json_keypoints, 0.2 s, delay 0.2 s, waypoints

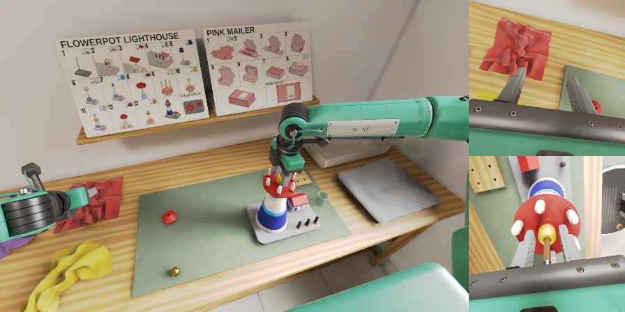R 498 -267 1060, 0 0 -100, -100 0 0, 36. L 599 328 1047, 74 6 -67, 8 -100 0, 61. Base. Head -15 44. Camera 135 -21 1552, 70 -18 -69, -26 -97 0
{"right": {"points": [498.7, -266.9, 1179.8, 526.0, -267.5, 1059.7, 470.5, -267.3, 1059.9]}, "left": {"points": [510.9, 320.6, 1127.7, 602.7, 287.9, 1046.8, 595.9, 368.5, 1046.9]}, "base": [0.0, 0.0, 0.000], "head": [-0.259, 0.763]}

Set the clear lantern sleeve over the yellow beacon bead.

{"right": {"points": [498.0, -269.0, 1199.4, 526.0, -268.6, 1079.5, 470.5, -268.4, 1079.3]}, "left": {"points": [511.0, 320.3, 1127.8, 602.8, 287.5, 1046.9, 595.9, 368.1, 1047.0]}, "base": [0.7, -0.1, 0.001], "head": [-0.247, 0.764]}
